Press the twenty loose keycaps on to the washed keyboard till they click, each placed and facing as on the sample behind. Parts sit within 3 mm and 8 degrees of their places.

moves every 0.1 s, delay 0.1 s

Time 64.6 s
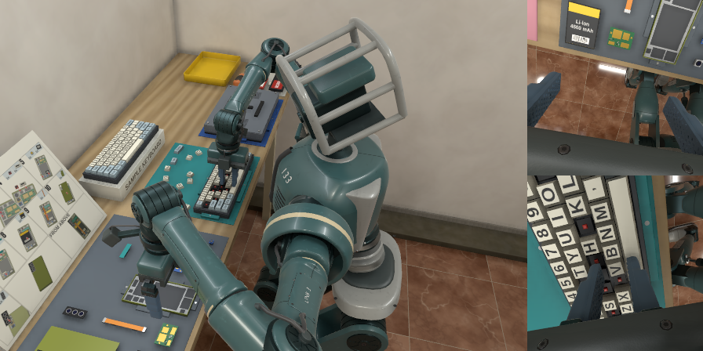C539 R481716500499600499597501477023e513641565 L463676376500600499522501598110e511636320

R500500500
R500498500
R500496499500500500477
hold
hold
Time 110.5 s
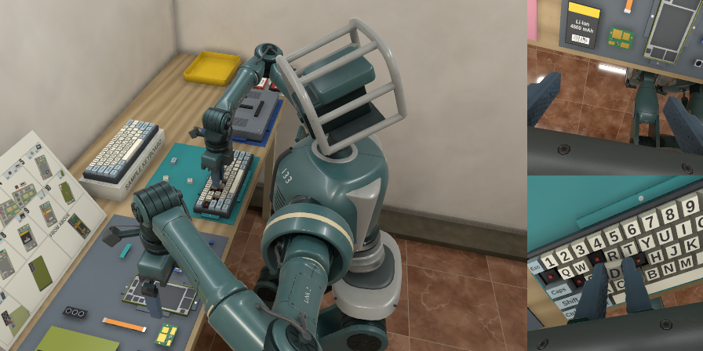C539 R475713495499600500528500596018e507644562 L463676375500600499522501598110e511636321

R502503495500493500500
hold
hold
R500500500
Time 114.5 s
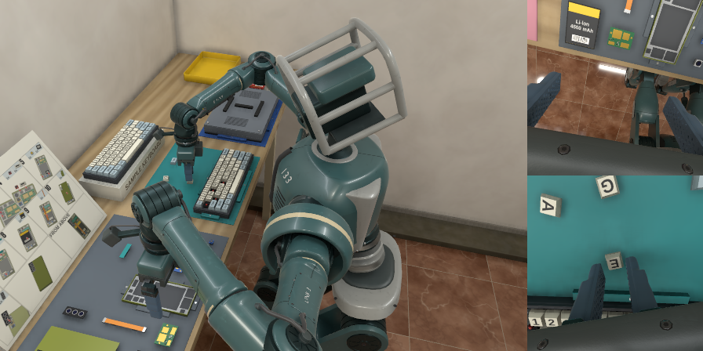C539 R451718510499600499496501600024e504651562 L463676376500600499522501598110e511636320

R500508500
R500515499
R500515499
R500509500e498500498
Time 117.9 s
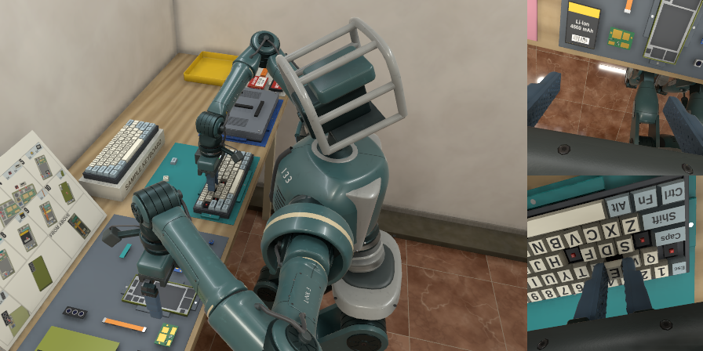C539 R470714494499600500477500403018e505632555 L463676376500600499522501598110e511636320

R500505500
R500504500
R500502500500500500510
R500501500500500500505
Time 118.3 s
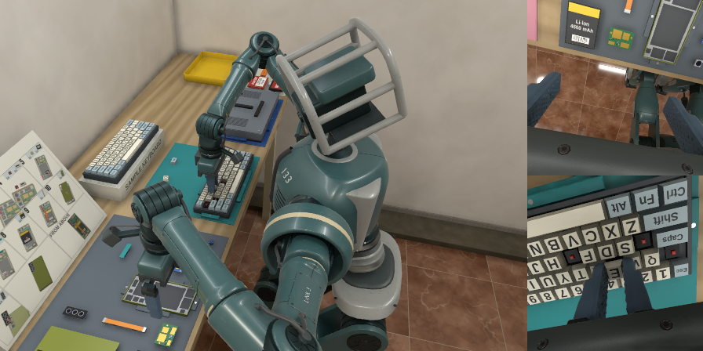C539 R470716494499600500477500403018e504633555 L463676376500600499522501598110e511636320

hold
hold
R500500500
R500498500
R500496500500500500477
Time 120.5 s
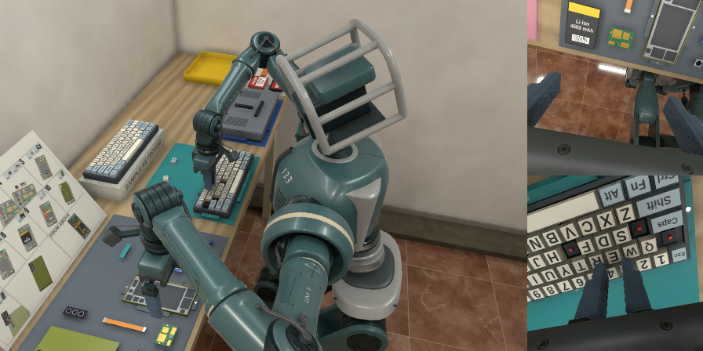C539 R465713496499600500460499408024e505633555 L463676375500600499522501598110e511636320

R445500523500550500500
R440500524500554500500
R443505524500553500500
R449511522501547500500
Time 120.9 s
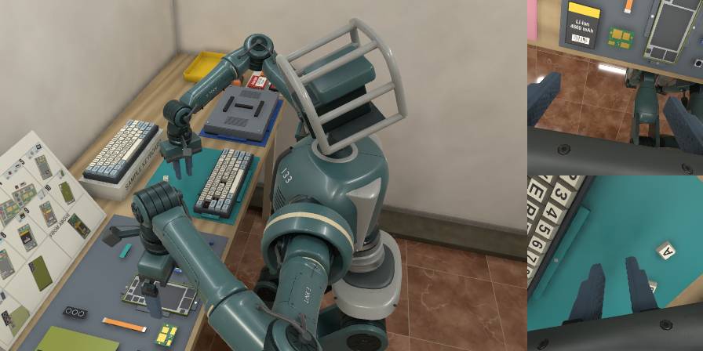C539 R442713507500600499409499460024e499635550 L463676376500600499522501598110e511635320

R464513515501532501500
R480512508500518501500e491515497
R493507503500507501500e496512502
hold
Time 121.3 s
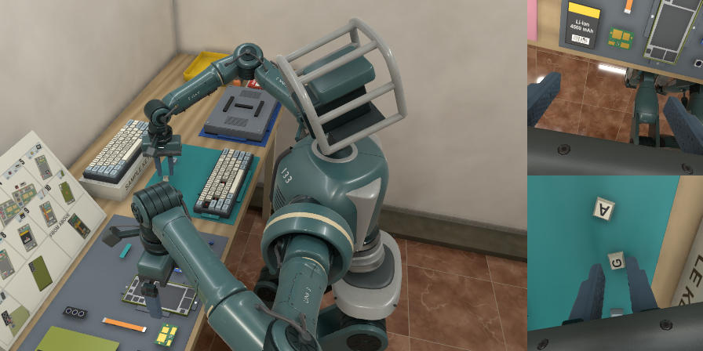C539 R432718512500600499400499491024e494640547 L463676376500600499522501598110e511636320

hold
R500500500500500500500
hold
R500502500
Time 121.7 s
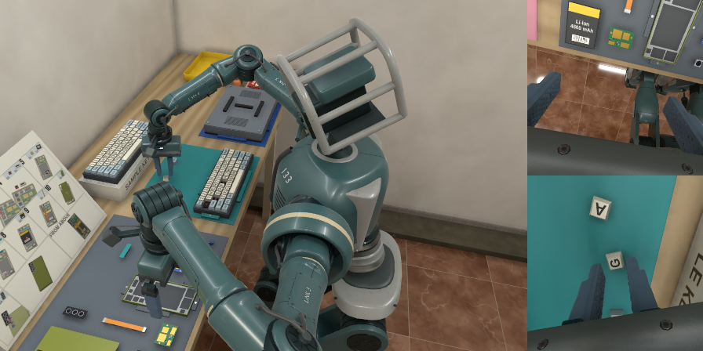C539 R431718512499600500400499491024e494640547 L463676376500600499522501598110e511636320

R500508499
R500515500
R500514500
R500509500
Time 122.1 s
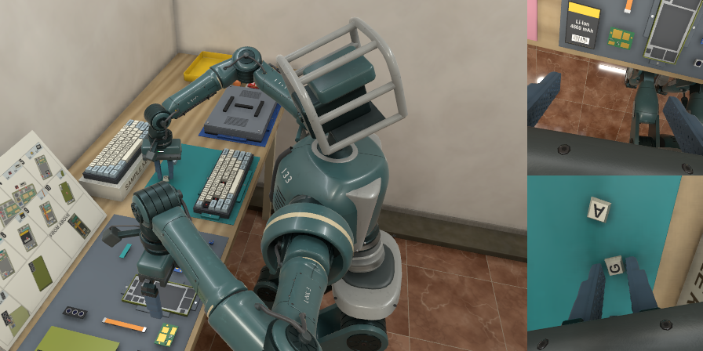C539 R431722512500600500400499491024e493642547 L463676376500600499522501598110e511636320

R500504499
R500502500500500500491
hold
hold
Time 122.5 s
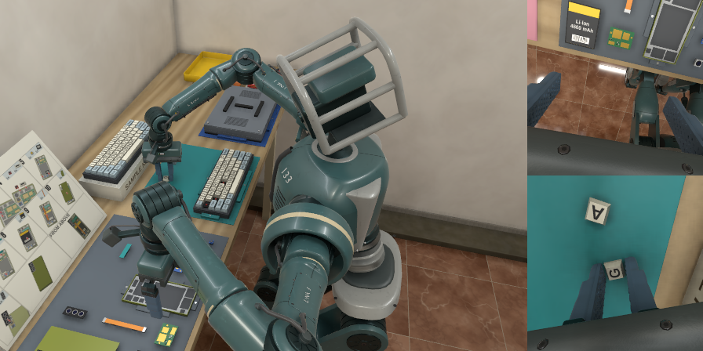C539 R431723512499600500400499491018e493643547 L463676376500600499522501598110e511636320

hold
R501500500500499500500
R501493500500498500496
R503485500500495500500
R510478498500483500500
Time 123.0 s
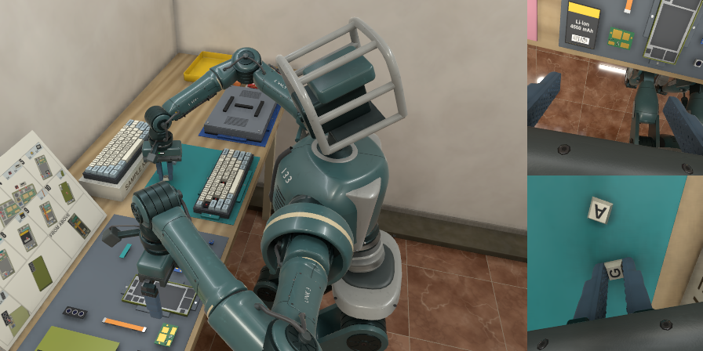C539 R432720512499600500401499488018e494641548 L463676376500600499522501598110e511636320

R518478497500469500500
R525483496500456500500
R530489496500447500500
R532495495500443499500
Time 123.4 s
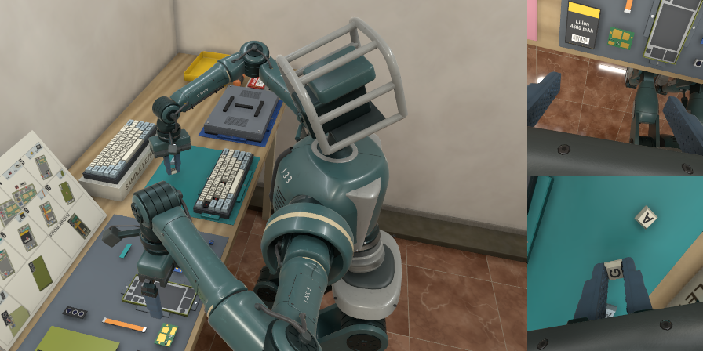C539 R442713510499600500424499435018e500639554 L463676376500600499522501598110e511636320

R532498495500442499500e515500515
R533500495500442499500e514501513
R533500495500442500500e515501514
R533500495500442500500
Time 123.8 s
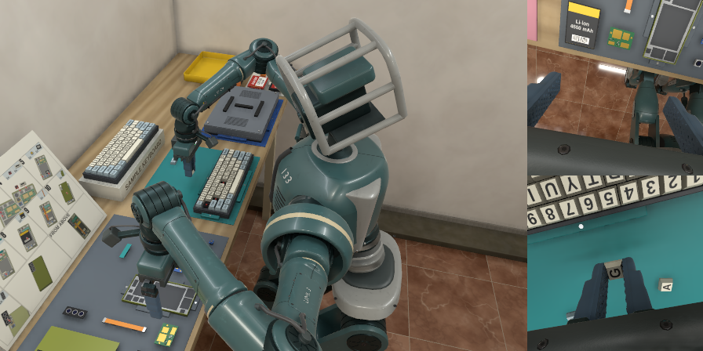C539 R455713507499600500498500400018e506639559 L463676376500600499522501598110e511636321

R532500495500441500500
R532501495500441499500
R532500495500442499500e512504511
R530501495500446499500e511502509
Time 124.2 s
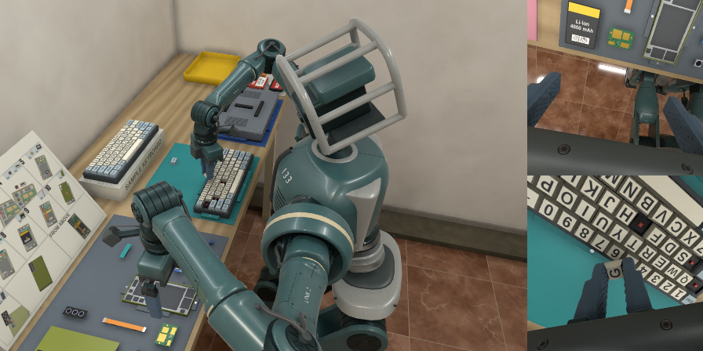C539 R469713505499600500573501432018e511642564 L463676376500600499522501598110e511636320

R527501496500453500500e509503507
R519503498500467500500e506504505
R510504499500482499500
R504504499500493499500
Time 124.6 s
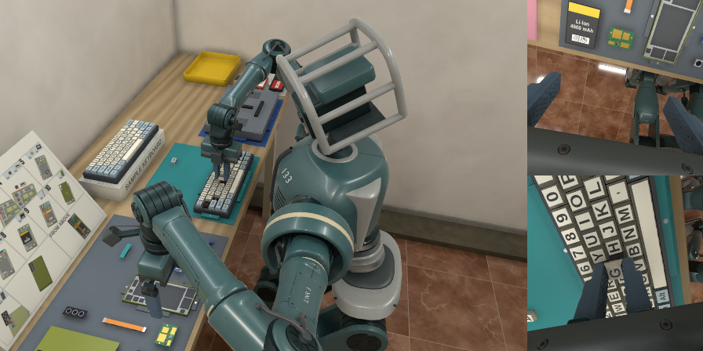C539 R477714503499600500597501475018e514643566 L463676376500600499522501598110e511636320

hold
R500500500
hold
R500500500500500500500
R500502500
R500505500
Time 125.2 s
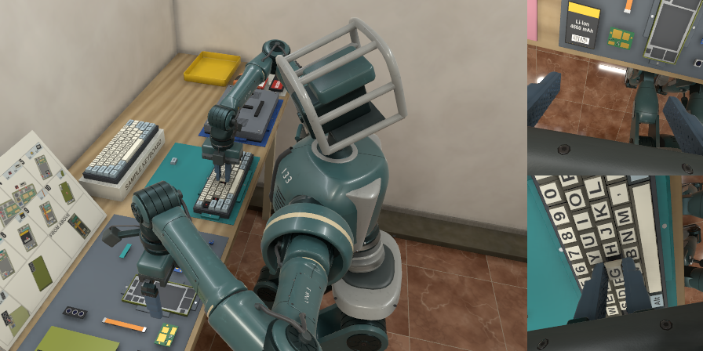C539 R477714503499600500597501477018e514643566 L463676376500600499522501598110e511636320

hold
R500502500500500500510
R500501500500500500505
hold
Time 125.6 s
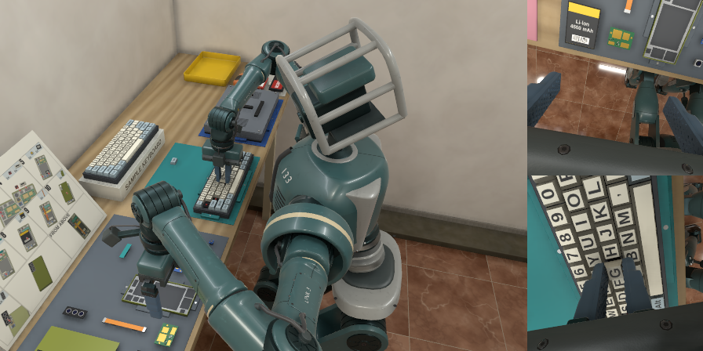C539 R477716503499600500597501477023e514644566 L463676376500600499522501598110e511636320

R500500500
hold
R500498500
R500496500500500500477
hold
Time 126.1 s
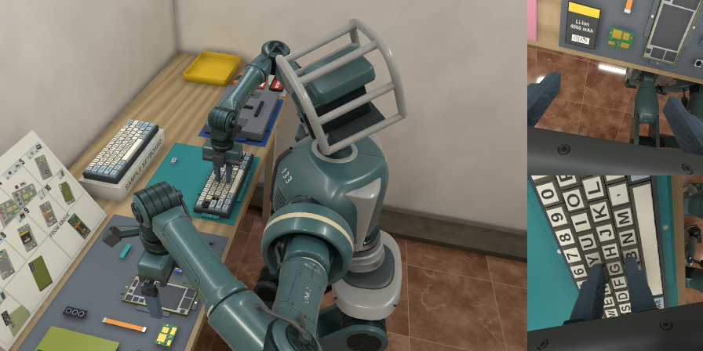C539 R477715503499600500597501477014e514643566 L463676376500600499522501598110e511636320

hold
hold
hold
R500503500
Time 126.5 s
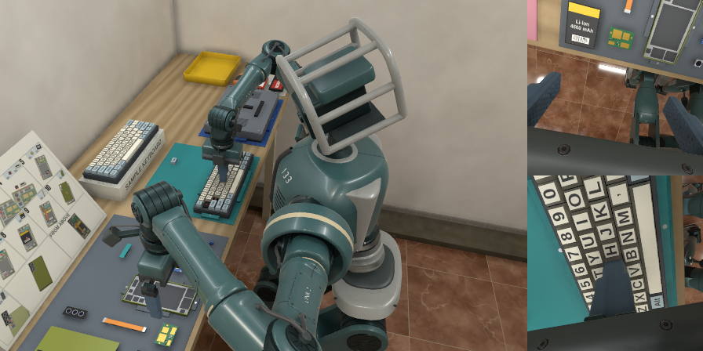C539 R477715503499600500597501477000e514643566 L463676376500600499522501598110e511636320

R500507500
R500510500
R500512500
hold
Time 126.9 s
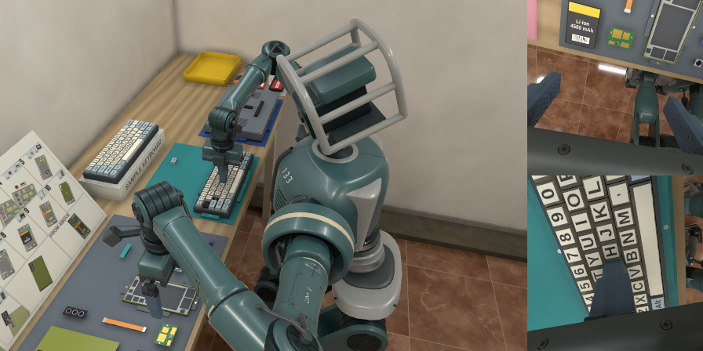C539 R477716503499600500597501477000e514644567 L463676375500600499522501598110e511636320

R500512500
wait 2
R500503500
R499495501499500499524
R496492503
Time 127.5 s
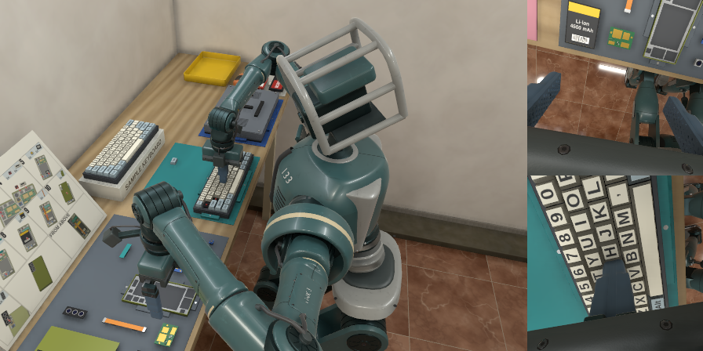C539 R477715503500600500597500477002e514644567 L463676376500600499522501598110e511636320

R490492506500499501500
R477495515500498501500
R463497524500497500500e500501501
R454499531500497500500e496502498
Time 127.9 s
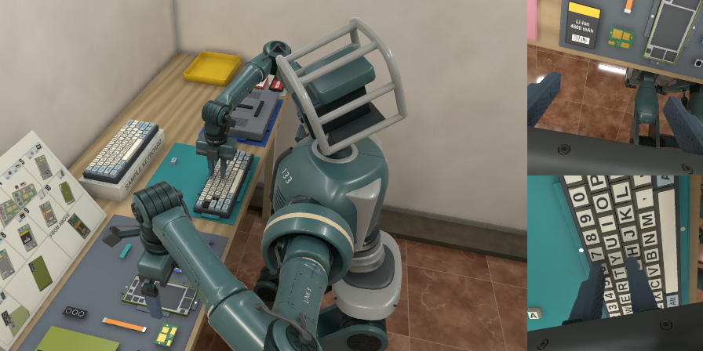C539 R468713510499600499598501479024e515644567 L463676376500600499522501598110e511636320

R449500534500496500500e492504496
R448501535500496500500e488506494
R448502535500496500500e484506491
R451506533501497501500
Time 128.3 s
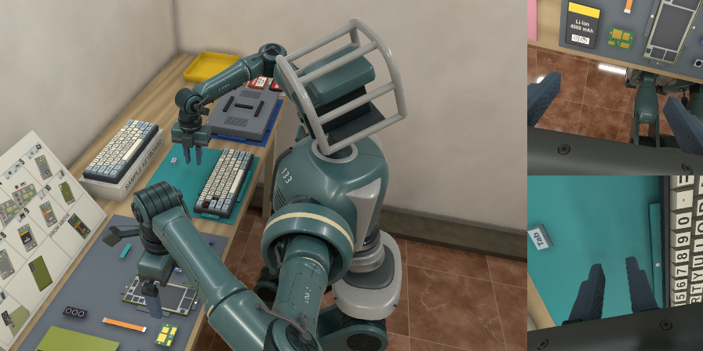C539 R447713525500600499599500485024e510646565 L463676376500600499522501598110e511635320

R456510529501497501500
R470512520
R483511510
R493507504
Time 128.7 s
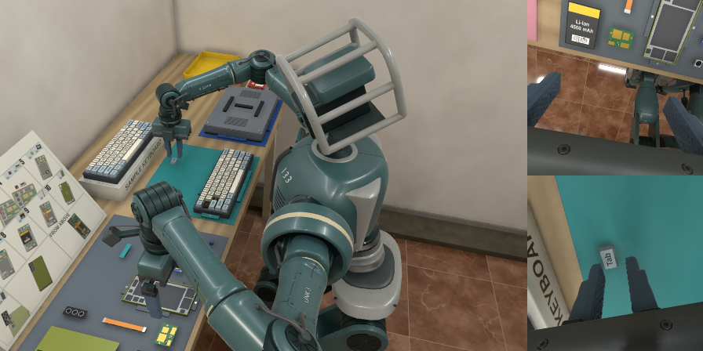C539 R435717534500600500599500487024e504650561 L463676376500600499522501598110e511636320

R498503501
hold
hold
R500508500
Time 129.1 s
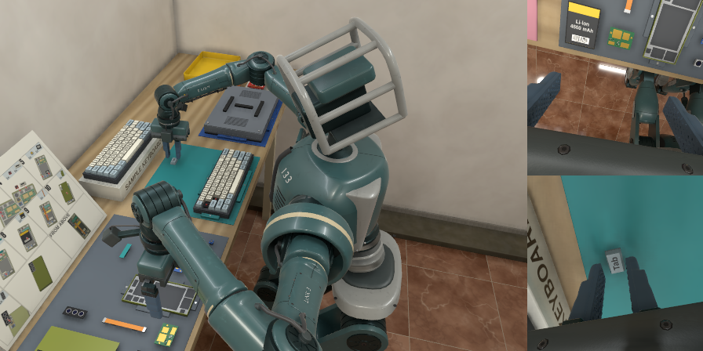C539 R434718534499600500599501487024e503651561 L463676376500600499522501598110e511636320

R500515500500499500500
R500515500
R500509499
R500504499
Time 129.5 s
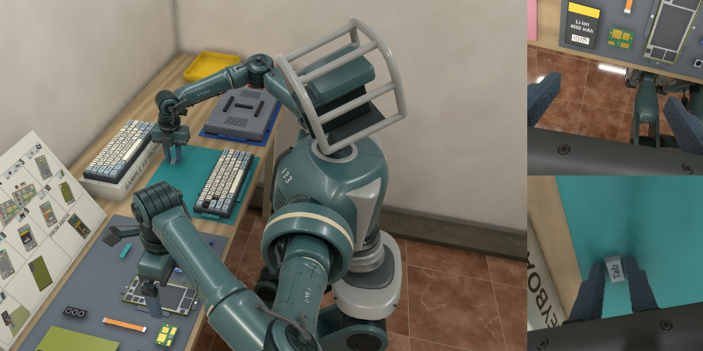C539 R434723534499600500599501488024e503653561 L463676376500600499522501598110e511636320

R500502500500500500491
hold
hold
hold
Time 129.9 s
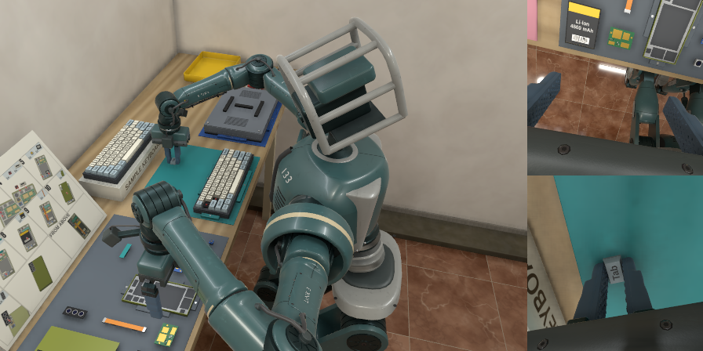C539 R434723534499600500599501488018e503653561 L463676375500600499522501598110e511636320

R500500500
R501493499500501500497
R504485495
R511478483
R518477470500501500500
R526482458500502500500e502484497
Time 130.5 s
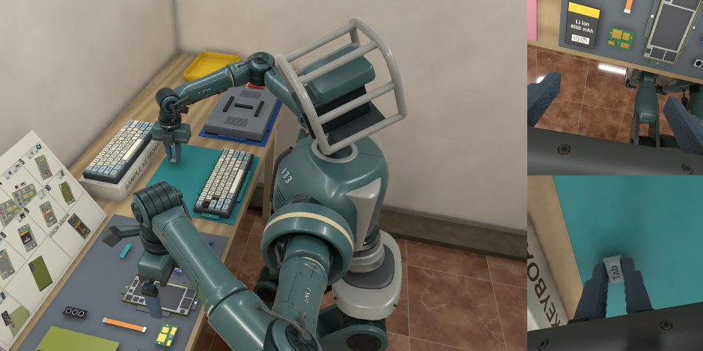C539 R437717530499600500599501487018e504649562 L463676376500600499522501598110e511636320

R532489449500503500500e499484494
R535495445500503500500e495487491
R535498445500503500500e491490488
R535500445499504499500e487491483
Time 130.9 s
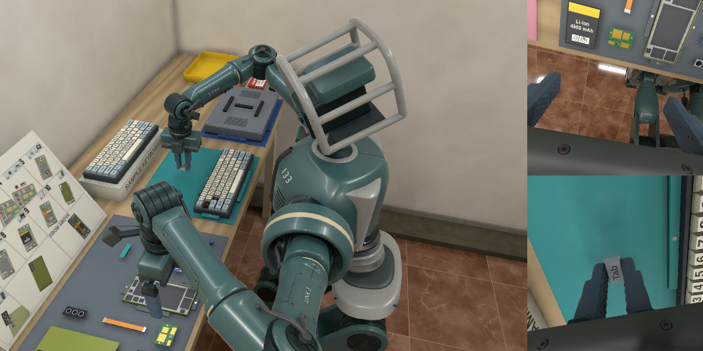C539 R449713508499600500599501483018e503643558 L463676376500600499522501598110e511636320

R535501445499504499500
R533501449
R528501455500502500500
R519503469500502500500
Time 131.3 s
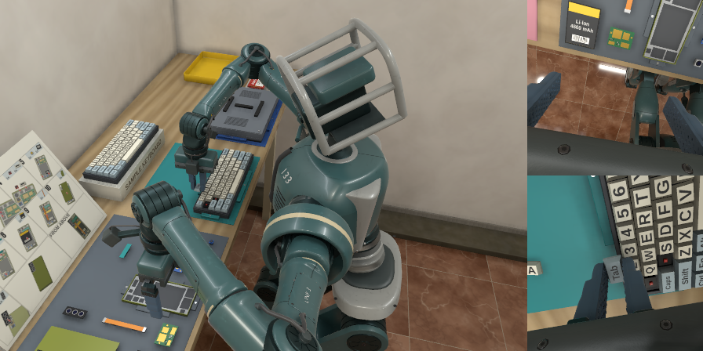C539 R463713486499600500598501479018e495640549 L463676375500600499522501598110e511636321

R511504482
R504503493
hold
hold
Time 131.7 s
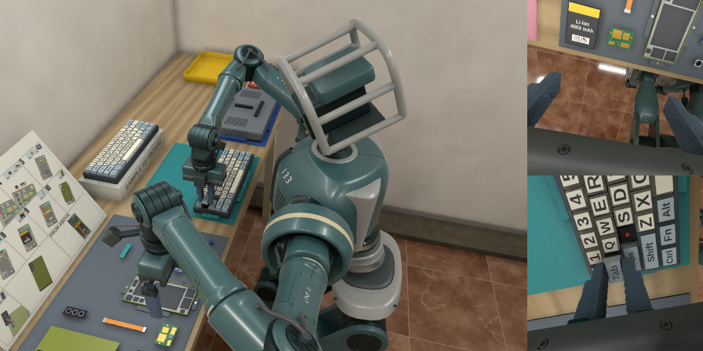C539 R467714479499600500598501478018e493639546 L463676376500600499522501598110e511636321

hold
hold
R500502500
R500505500
R500505500500501500500
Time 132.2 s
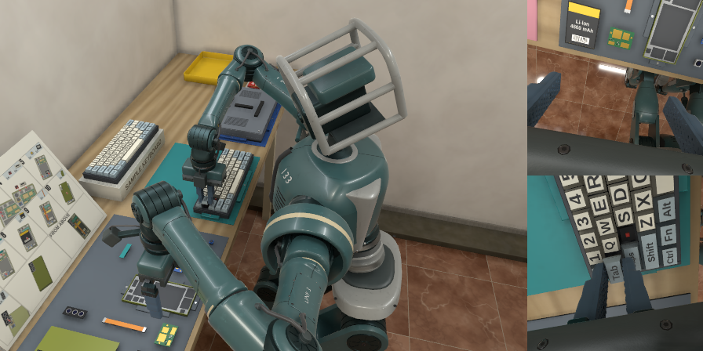C539 R467715479499600500597501478018e493640546 L463676376500600499522501598110e511636321

R500502500500501500505
hold
hold
R500498500
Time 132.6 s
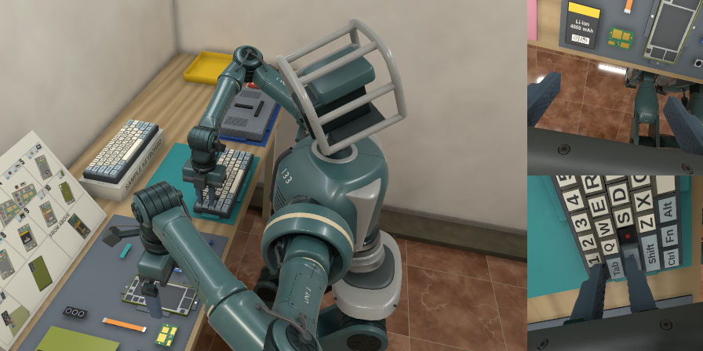C539 R467716479499600500597501477023e493640546 L463676376500600499522501598110e511636321

R500496500500500500478
hold
hold
hold
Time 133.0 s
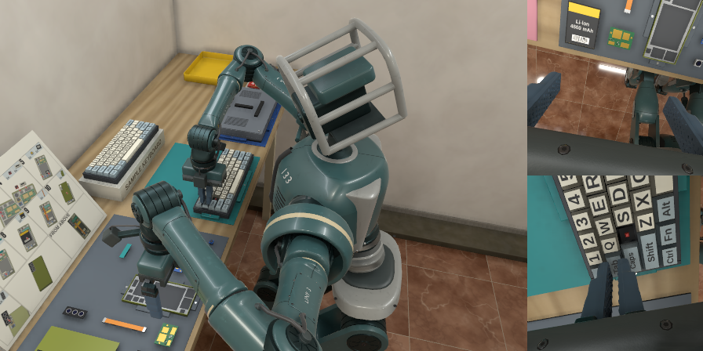C539 R467715479499600500597501477000e493640546 L463676376500600499522501598110e511636321

hold
R500503500
R500507500
R500510500
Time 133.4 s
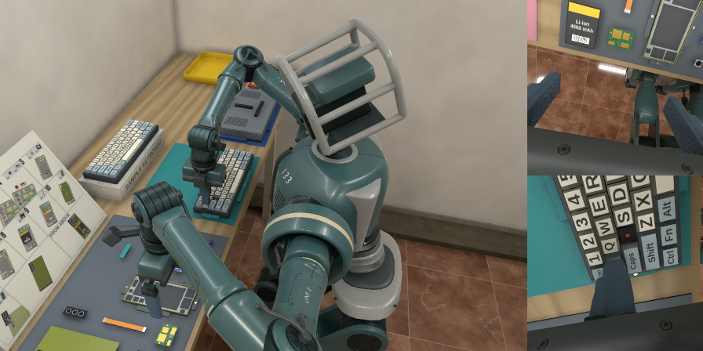C539 R467715479499600500597501477000e493640546 L463676376500600499522501598110e511636321

R500512500
R501512500
R501512500
hold
hold
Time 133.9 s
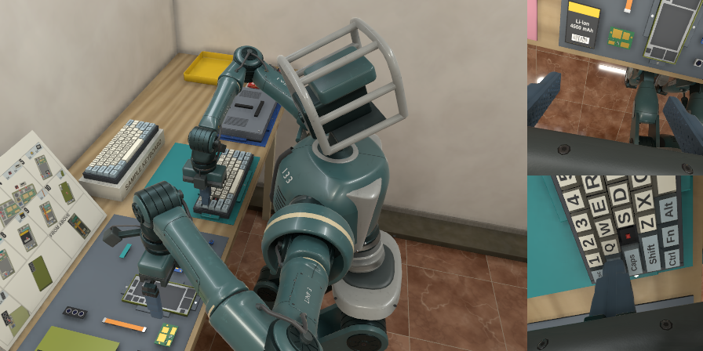C539 R467716479498600500597502477000e493640546 L463676375500600499522501598110e511636320

R501503500
R500495500500500499524e502495500
R497492502e503494501
R490492505499501500500e503496503
R476495512499504500500
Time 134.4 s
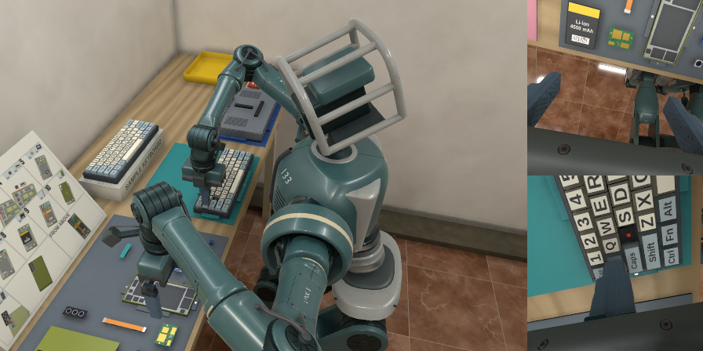C539 R466714479499600500597501477000e494639546 L463676375500600499522501598110e511636321

R462498519500507500500
R452499524501509500500
R448501526500510500500
R450506526500509500500
